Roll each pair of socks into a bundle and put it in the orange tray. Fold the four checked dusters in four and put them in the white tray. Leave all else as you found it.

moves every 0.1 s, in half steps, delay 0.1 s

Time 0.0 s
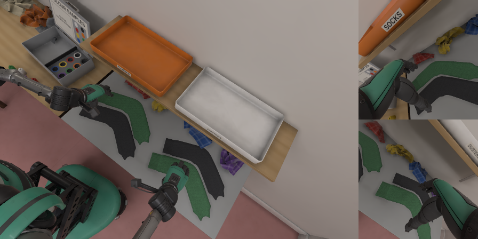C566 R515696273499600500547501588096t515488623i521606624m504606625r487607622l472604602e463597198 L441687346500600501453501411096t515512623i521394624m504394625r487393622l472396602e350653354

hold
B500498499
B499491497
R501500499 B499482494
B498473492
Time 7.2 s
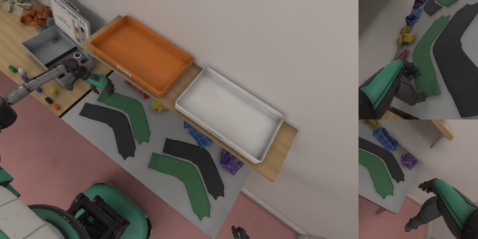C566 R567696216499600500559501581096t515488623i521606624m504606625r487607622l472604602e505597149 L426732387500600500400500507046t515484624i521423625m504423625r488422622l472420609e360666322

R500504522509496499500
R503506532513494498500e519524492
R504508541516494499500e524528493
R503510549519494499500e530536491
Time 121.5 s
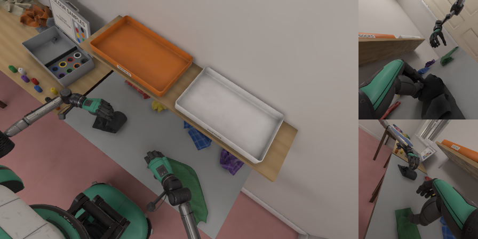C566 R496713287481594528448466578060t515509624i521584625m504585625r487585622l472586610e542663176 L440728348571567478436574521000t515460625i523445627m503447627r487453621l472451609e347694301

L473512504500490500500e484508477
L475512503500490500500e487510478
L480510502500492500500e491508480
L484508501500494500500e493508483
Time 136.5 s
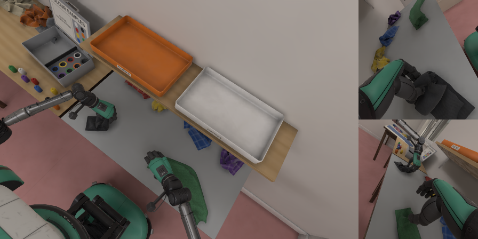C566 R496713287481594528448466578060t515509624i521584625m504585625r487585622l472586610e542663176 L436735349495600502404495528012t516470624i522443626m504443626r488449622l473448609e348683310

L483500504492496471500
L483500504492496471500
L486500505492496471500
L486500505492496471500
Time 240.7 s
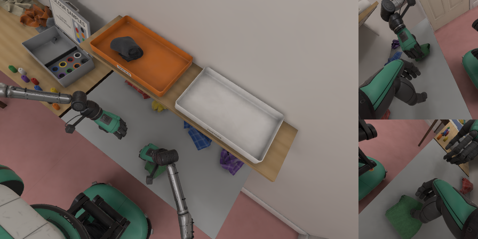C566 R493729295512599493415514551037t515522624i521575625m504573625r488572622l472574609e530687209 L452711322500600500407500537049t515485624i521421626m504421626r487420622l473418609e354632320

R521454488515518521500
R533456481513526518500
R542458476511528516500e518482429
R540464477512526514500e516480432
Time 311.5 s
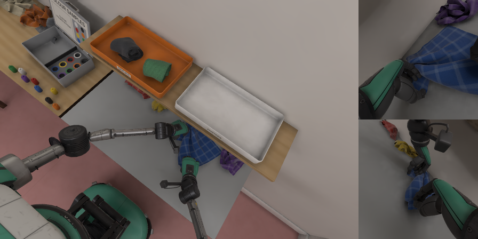C566 R534734292503598519514480597000t517545622i522557626m505553625r487548621l472550609e543660182 L530740333505600502415505447028t515476624i521432625m504432625r487432622l472431609e424683304

L497508500504500495500t500497501i500504500m500505500r500505500l500505500
L498508501504500495500i500504500m500505500r500505500l500505500
L500510500504500495500t500497500i500504500m500505500r500505500l500505500
L498512501505500494500t501495500i500505500m500505500r500505500l500504500
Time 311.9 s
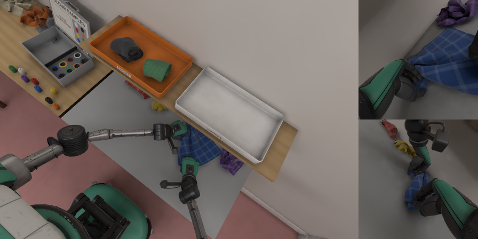C566 R534734292503598519514480597000t517545622i522557626m505553625r487548621l472550609e543660182 L530739332508600504416509447020t514473624i521437625m504439625r487438622l472437609e422684305

L498510501506500491500t501495500i500505500m500505500r500505500l500504500
L498510501506500491500i500505500m500505500r500505500l500505500
L498510501506500491500t500497501i500505500m500505500r500505500l500505500
L496510501506500491500t500497501i500505500m500505500r500505500l500505500
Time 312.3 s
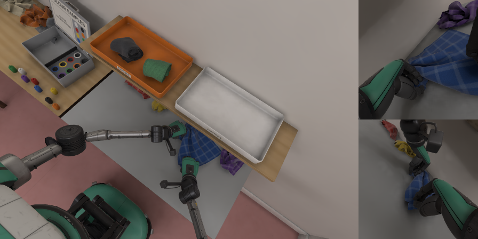C566 R534734292503598519514480597000t517545622i522557626m505553625r487548621l472550609e543660182 L530739332514599508416516448007t515466624i521443625m504445625r487445622l472443609e419687305

L497510500506500491500t500497501i500505500m500505500r500505500l501505500
L498510501504500492500t500496500i500505500m500505500r500506500l501505500
Lt500496500i500506499m500505500l500505500
L498510501502498499500t500496500l500503500
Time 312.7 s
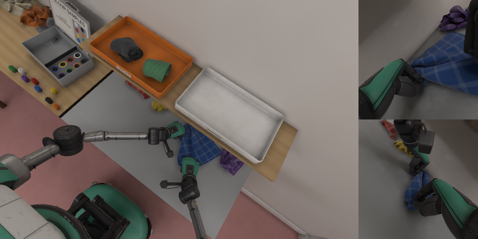C566 R534734292503598519514480597000t517545622i522557626m505553625r487548621l472550609e543660182 L530739332519597511417522449000t515461624i521448626m504449626r487450622l472448609e416689306

Lt500496501i500504499
Lt500495500
Lt500494499
L500510503t501486494i498509496m501506496
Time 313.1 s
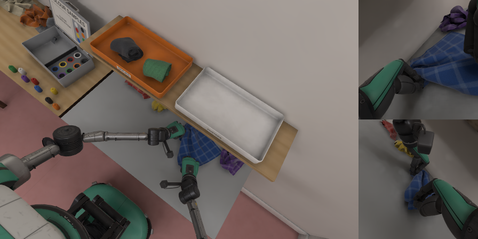C566 R534734292503598519514480597000t517545622i522557626m505553625r487548621l472550609e543660182 L530739332520597512418523448000t515459625i522450626m504450627r487453622l472451609e416689306

Lt503470485i497517492m501511494
L500508500t506458473i497525487m502515491
Lt508459474
Lt508462475
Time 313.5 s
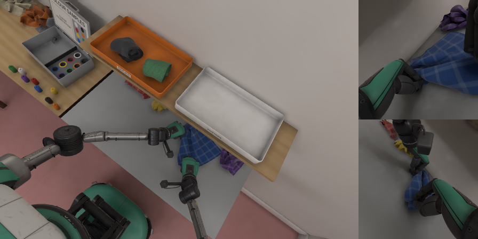C566 R534734292503598519515480597000t517545622i522557626m505553625r487548621l472550609e543660182 L530740333520597512418523448000t513452622i522451625m503454625r487453622l472451609e416689306

Lt508464476
hold
L496502501
R498498501 L486496500502502499500
R496496501502500499500 L474486498
R492492503503498500500 L466478497502502496500
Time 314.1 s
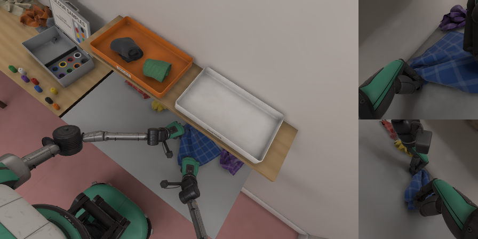C566 R534734292503598519515480597000t517545622i522557626m505553625r487548621l472550609e543660182 L529740332520597513418523448000t513451622i522451625m503454625r487453622l472451609e414690306

R490490502503498500500 L461476496t508466477
R490486502504500499500 L457476494500502497500
R488484504504500499500 L455480492500502497500
R487484502504498499500 L457480494502504496500
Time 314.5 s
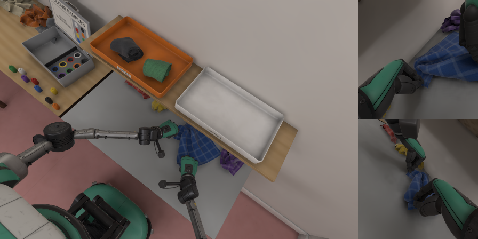C566 R532732293503598522514478597000t517545622i522557626m505553625r487548621l472550609e543660181 L520735332523596514418526450000t513450622i522451625m503454625r487453622l472451609e404691310

R488484504506498498500 L457480494
R486484505 L455482492502502499500t502507502i499499500m501496500r500496500l500496500
R485484503504500499500 L455480492502504499500
R485482503506500501500 L457480494500504497500t501507502i501500500m501496501
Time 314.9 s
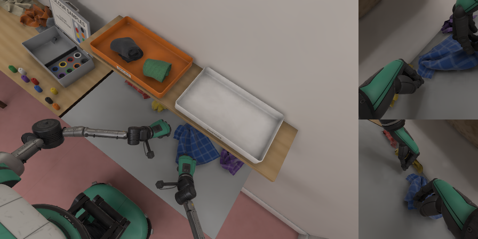C566 R530729294503597525513475596000t517545622i522557626m505553625r487548621l472550609e543660180 L511730330525596515417529452000t514451622i522449626m503453625r487452622l472450609e393692313

R485482503506498501500 L455480492t502487494i500512496m500502499e452488512
R486480505504498499500 L459478490502504499500t502487494i499512496m500502499
R485478503504498499500 L460476489502506499500t500497498i498506498m500499500
R483476504 L462476488500506497500t499506501i498499500m500497501
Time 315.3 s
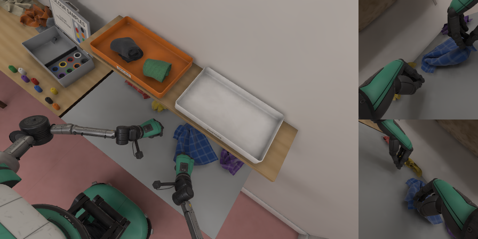C566 R527725295503596528512471595000t517545622i522557626m505553625r487548621l472550609e543660179 L503726329527595515417531454000t515451622i524448626m504452625r487449622l472447609e383690316

R483474504504500499500 L462474488i499500500
R482474505 L461472486500504500500t499503500
R483474504503498500500 L462472485502506499500t500501500i500501500m499498501
R483472504503498500500 L464472486500508497500
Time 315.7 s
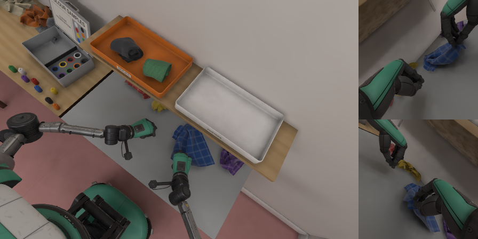C566 R523719296504595531511468594000t517545622i522557626m505553625r487548621l472550609e543660179 L493720326529595515415532458000t514454622i523448626m504452625r487449622l472447609e373688317

R483474504504500499500 L465474488t500502500
R485480503 L470478489500504500500i500501500
R491486501502498499500 L480486492m499498501
R497492502 L490494497500502500500
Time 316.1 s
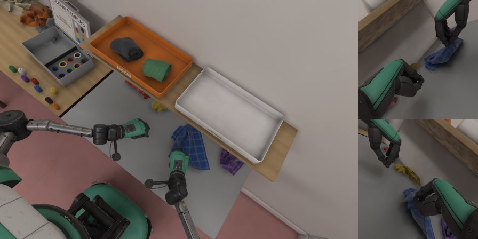C566 R520714297504594534511466594000t517545622i522557626m505553625r487548621l472550609e543659179 L486715323531594514414534461000t514454621i523448626m503451625r487449622l472447609e365684317

Lt500501500
R500500500 Lm500499500
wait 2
Lm501500500
hold
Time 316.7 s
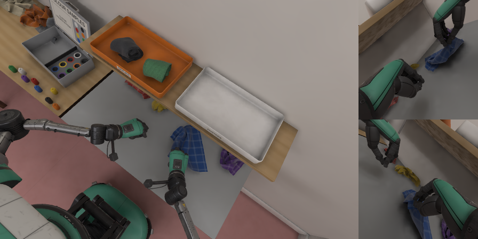C566 R519713297504594534510466594000t517545622i522557626m505553625r487548621l472550609e543659179 L485714323531594514414534462000t513456621i523449626m503449626r487449622l472447609e364683317

Lt501498499i501497501m500501500
Lt500508502i501486503m501506494r501503497
Lt498532505i500469503m502513477r503513485l505507494
Lt497543504i496459500m503510460r503517464l510517477
Lt498542500i495463497m501501459r502509455l507515461
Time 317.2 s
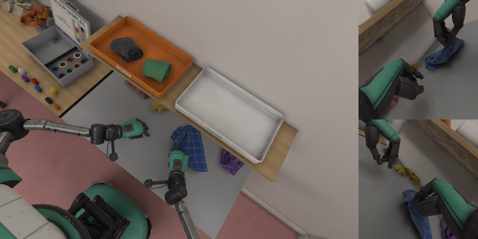C566 R519713297504594534510466594000t517545622i522557626m505553625r487548621l472550609e543659179 L485714323531594514414534462015t513474626i523429629m505460610r489459611l476452605e364683317

Lt503528497m500496476r500497463l501504463
Lt504515497i496485495l500498477
Lt503509498i497491497m500498497l500498492
Lm500498497
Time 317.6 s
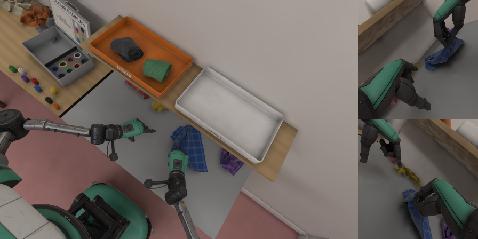C566 R519713297504594534510466594000t517545622i522557626m505553625r487548621l472550609e543659179 L485714323531594514414534462064t514508624i518400626m505458577r491461568l479462565e364683317

Lt500502499l500500498
hold
Lt500493502i499502501m501500500l500499497
L504500499500502500500t500488502i499507502
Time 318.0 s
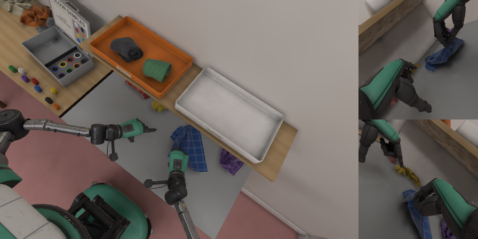C566 R519713297504594534510466594000t517545622i522557626m505553625r487548621l472550609e543659179 L485714323531594514414534462072t515512623i516394624m505456574r491460567l479462562e364683317

L510504500500504503500t500484502i499511502
L517506503500506503500t500487500i499512501
L521508502500506503500t500490500i500512500
L524508503500506503500t500490500i500510500
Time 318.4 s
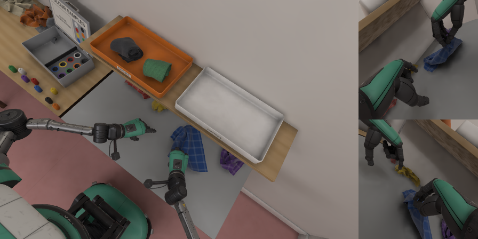C566 R519713297504594534510466594000t517545622i522557626m505553625r487548621l472550609e543659179 L487715323530595512412532465048t515495625i515407626m506456574r491460567l479461560e366683318

L524508503498508504500t500487500i500510500
L524508503498508504500t500488500i500511500
L523510501500508503500t500490500i500510500
L521508502500508503500t500493500i500512500
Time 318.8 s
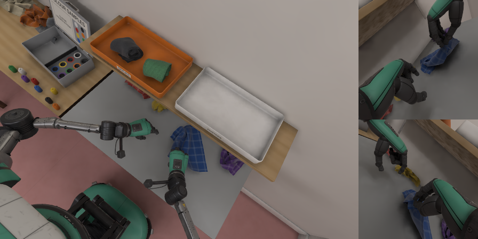C566 R519713297504594534510466594000t517545622i522557626m505553625r487548621l472550609e543659179 L492717323528596510410530469030t515483625i515419626m506456574r491460567l479461560e372684319

L521508502498506504500t501494499i501509499m500500499r500500499l500500499
L522508504499506506500t500501500i500502500m500501500e527492508
L524508503501508504500t500497499i500505499e527490508
L524510503500508503500t501484496i502518495m500500498r499499498l500500498
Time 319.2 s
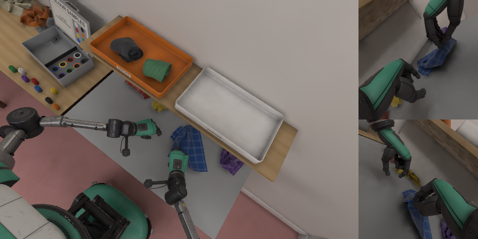C566 R519713297504594534510466594000t517545622i522557626m505553625r487548621l472550609e543659179 L497719324525597508407526474018t515477624i516430625m507457574r491460566l479461559e377683320

L523510501498508504500t500499500i500502500m500499500r499500500l500500501
L522508504498506504500i499494501m500500501r500500501l500500501
L522508504500506503500
L521510502500508503500
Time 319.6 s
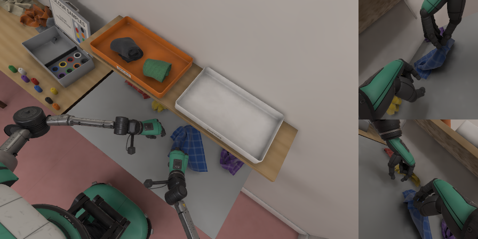C566 R519713297504594534510466594000t517545622i522557626m505553625r487548621l472550609e543659179 L502721325523597506405523479011t515472624i516435625m507456574r490460565l479461559e383682320

L524508503500508503500
L524508503498508504500
L524508503498508504500
L524508503500506503500
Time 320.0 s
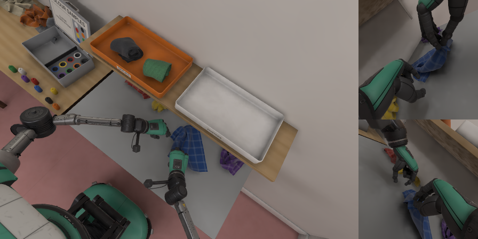C566 R519713297504594534510466594000t517545622i522557626m505553625r487548621l472550609e543659179 L507724325520598503403520485016t515475624i515430625m507457575r490460566l479461560e389681320

L522510504501506504500
L519512503499506506500
L521510505499504506500
L522508507499500506500
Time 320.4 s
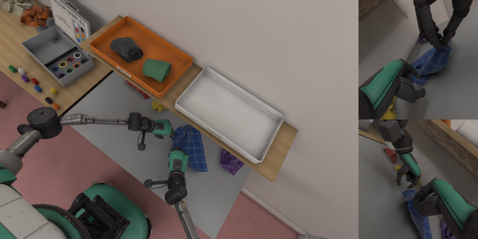C566 R519713297504594534510466594000t517545622i522557626m505553625r487548621l472550609e543659179 L512726326516599502402516489017t515475624i515430625m507457575r490460566l479461560e395681320

L522510507
L522510507501500504500
L523510508499500506500
L523510508499500506500
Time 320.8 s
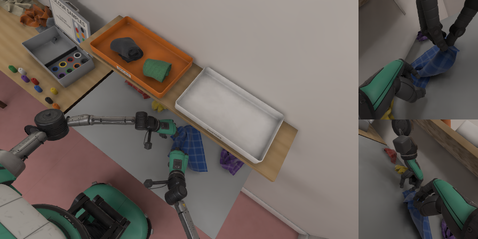C566 R519713297504594534510466594000t517545622i522557626m505553625r487548621l472550609e543659179 L516728327513599501401513489017t515475624i515430625m507457575r490460566l479461560e402680318

L520510508499500506500
L520510508500500507500
L522510507
L519512506501500504500
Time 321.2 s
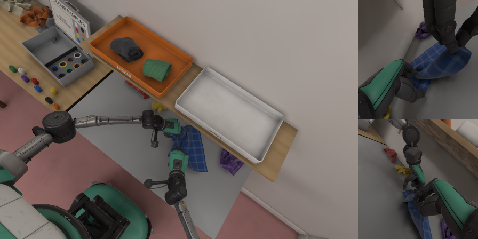C566 R519713297504594534510466594000t517545622i522557626m505553625r487548621l472550609e543659179 L522731329508600501401508489017t515475624i515430625m507457575r490460566l479461560e410679315

L513514505501500504500
L510518503
L504522502
L500520500
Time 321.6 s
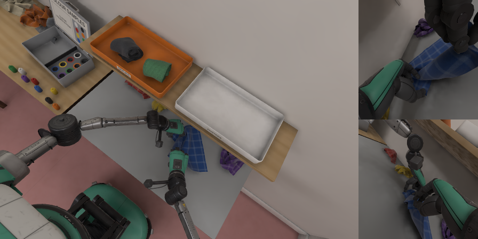C566 R519713297504594534510466594000t517545622i522557626m505553625r487548621l472550609e543659179 L524735330505600501401505489017t515475624i515430625m507457575r490460566l479461560e415679313

L499516498
L500510500
L500504500
hold
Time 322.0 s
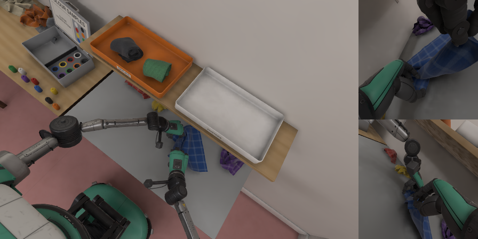C566 R519713297504594534510466594000t517545622i522557626m505553625r487548621l472550609e543659179 L524738330505600501401505489016t515475624i515431625m507457575r490460566l479461560e416680312

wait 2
L500502500
L500504500
L500506500
L500506500
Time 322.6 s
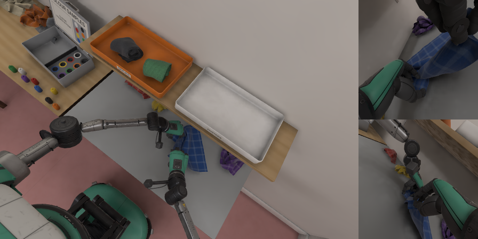C566 R519713297504594534510466594000t517545622i522557626m505553625r487548621l472550609e543659179 L524738330505600501401506489016t515475624i515431625m507457575r490460566l479461560e416680311

L499506498
L499506498
L500506500
L500500500
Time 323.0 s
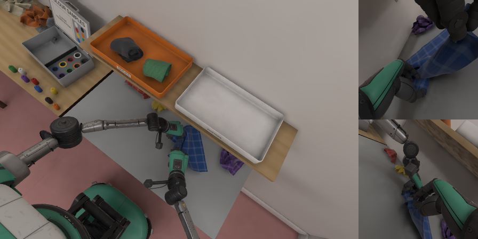C566 R519713297504594534510466594000t517545622i522557626m505553625r487548621l472550609e543659179 L524739330506600501401506489016t515475624i515431625m507457575r490460566l479461560e416681311

hold
hold
Lt500501500
hold
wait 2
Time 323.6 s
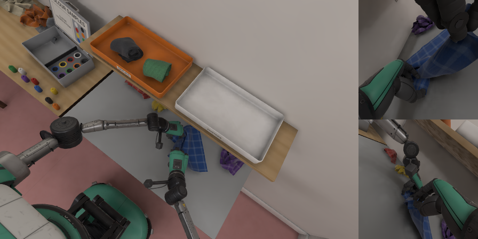C566 R519713297504594534510466594000t517545622i522557626m505553625r487548621l472550609e543659179 L524739330505600501401505489017t515476624i515431625m507457575r490460566l479461560e416681311

hold
L500502500
L500504500
hold
Lt500497500i500503500m500500499
L500506500t501492499i501507499m500500497r500500498l500500498
Lt501487497i502512497r500500497l501500497
Lt501491498i501508498m500500497
Lt500498500i500502500m500500497r500500497l501499497
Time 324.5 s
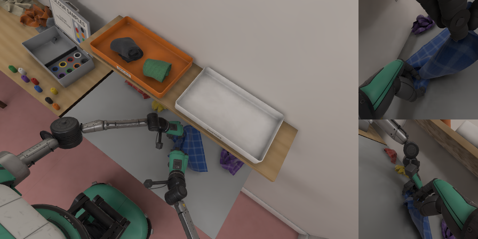C566 R519713297504594534510466594000t517545622i522557626m505553625r487548621l472550609e543659179 L524740330505600501401505489006t516469623i516438624m507457572r490460564l479461558e417681311

L500500500t499503501i499497501m500500497r500500497
Li499497501m500500497r500500497l500500498
Lt499503501r500499498l500499499
hold
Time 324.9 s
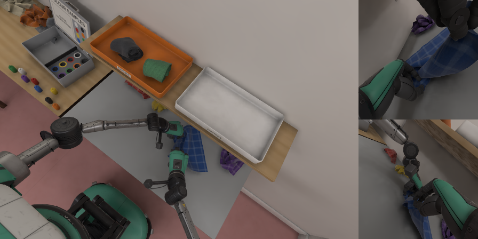C566 R519713297504594534510466594000t517545622i522557626m505553625r487548621l472550609e543659179 L524740330505600501401505489002t516465622i516439624m507457569r490460561l479460555e417681311

Lt500503502i500499501m500500501r499499501l500500501
Li500498501m500500502r499500502l500501502
Lm500500503r500500502
Li499500500r500500502l500501502
Lt500497499i500507498
Lt501483494i503520493l501500500
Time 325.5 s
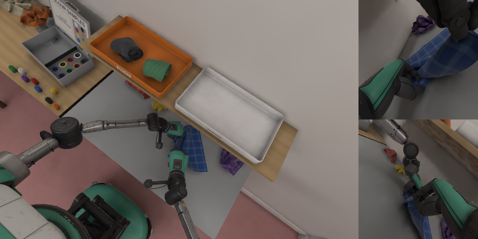C566 R519713297504594534510466594000t517545622i522557626m505553625r487548621l472550609e543659179 L524740330505600501401506489004t516466624i515437625m507457571r490459563l478461557e417681311

L497506500500500497500t503469485i506532484m500499498r500499498l501499498
L500504500499500496500t505467481i507531481m500500497r500500497
L500502500499500496500r500500497l500500498
L500504500501500494500t504468481i506531481m500500497r500500497l500500498
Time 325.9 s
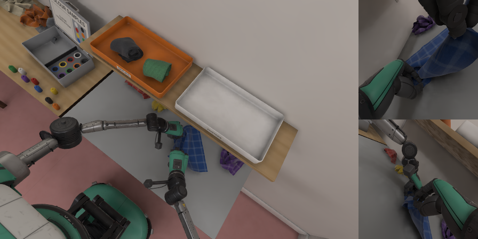C566 R519713297504594534510466594000t517545622i522557626m505553625r487548621l472550609e543659179 L524740330507600501401507489000t516460622i517446622m507456568r490459561l479460555e416682311

L498504501501500494500t505467481m500500497l500499498
L497504500501500494500i507533480m500500497r500499497l500499498
L499506498500500493500t505467481m500500497l500499498
L497506500500500493500t505466480i507534479m500499498
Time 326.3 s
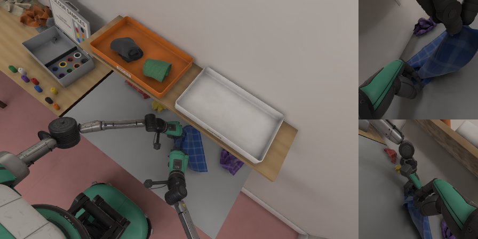C566 R519713297504594534510466593000t517545622i522557626m505553625r487548621l472550609e543659179 L524740330511599501401511489000t516459622i517445623m507456565r490459558l478459553e414683311

L497506500501500494500r500499499l500499499
Lm500499499
Lt505465480
L500508500499500498500r499499499
